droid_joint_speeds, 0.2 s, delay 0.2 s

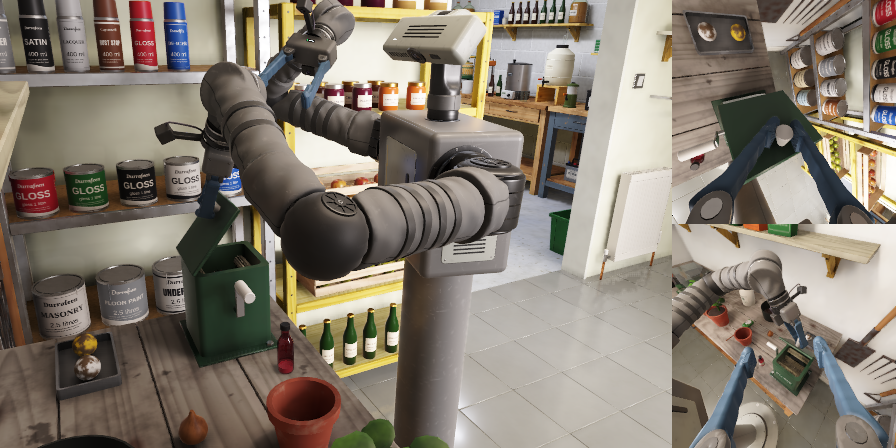R joints 101 42 -34 138 -115 106 8, 332 -52 1352, 53 67 -53, 83 -53 17, 91. L joints 93 39 -67 115 -114 97 46, 483 32 1157, 22 -47 -85, -12 -88 46, 15. Camera 450 990 1452, -20 -92 -33, -98 21 2

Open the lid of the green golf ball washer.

[0.17, -0.60, -0.66, -0.05, -0.60, 0.18, 0.71, 0.37, -0.09, -0.12, 0.02, -0.70, 0.29, 0.12, -0.15, 1.00]
